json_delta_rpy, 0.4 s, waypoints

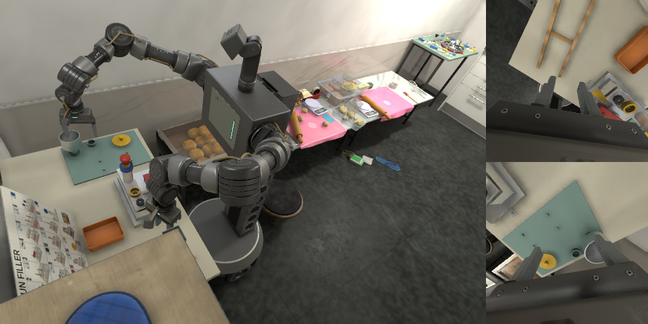R 619 -314 197, 0 0 -100, 94 -33 -1, 96. L 487 253 202, 0 0 -100, 43 -90 0, 41. Base. Camera 684 779 1118, -48 -52 -71, -83 53 17

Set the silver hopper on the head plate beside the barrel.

{"right": {"position": {"x": 44.5, "y": -97.0, "z": -48.6}, "grip": 0.91}, "left": {"position": {"x": 0.1, "y": 0.0, "z": 0.0}}, "base": {"forward": 0.2, "left": 0.0, "turn_left": 0.0}}
